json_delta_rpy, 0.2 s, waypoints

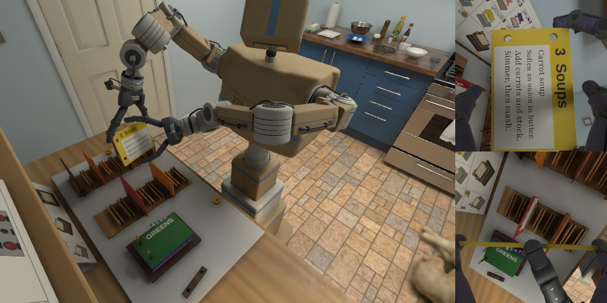R 507 -161 314, 27 -5 -96, -89 -40 -23, 126, tips 0 -85 139, 0 82 141. L 501 -138 281, 82 -53 -22, -4 -43 90, 126, tips 0 72 146, 0 -71 146. Base. Camera 743 479 786, -55 -50 -67, -70 72 4

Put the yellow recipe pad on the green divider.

{"right": {"position": {"x": 0.0, "y": -0.1, "z": 0.3}, "rotation": {"roll": 0.1, "pitch": 0.0, "yaw": 0.0}, "thumb": {"thumb_x": 0.0, "thumb_y": 5.5, "thumb_z": 2.8}, "index": {"index_x": 0.0, "index_y": -7.6, "index_z": 3.3}}, "left": {"position": {"x": 1.6, "y": -0.6, "z": 1.5}, "rotation": {"roll": 0.3, "pitch": -0.6, "yaw": 0.0}, "grip": 0.81, "thumb": {"thumb_x": 0.0, "thumb_y": -13.0, "thumb_z": 0.0}, "index": {"index_x": 0.0, "index_y": 12.0, "index_z": 0.0}}, "base": {"forward": 0.0, "left": 0.1, "turn_left": 0.0}}
